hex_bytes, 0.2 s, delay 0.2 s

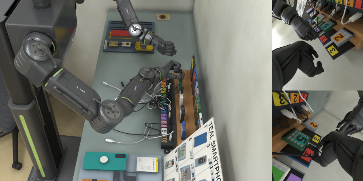R 212 959 1058, 97 26 -5, 5 0 100, 0, tips 15 31 90, 16 44 91, 6 37 59, -8 33 53, -18 33 48. L 188 919 1185, 98 14 12, -13 0 99, 6, tips 14 -26 90, 15 -53 92, 5 -37 62, -9 -34 55, -18 -32 50. Base. Camera 1109, 0 71 71, 100 0 0

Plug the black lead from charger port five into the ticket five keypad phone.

8257FF807800800800FEE80D8357CF80D7CD7CE8008007ED8018007ED7FB7F67F37FE8017FC800800800ED1800800800800800800800800800800800800800800800800800800
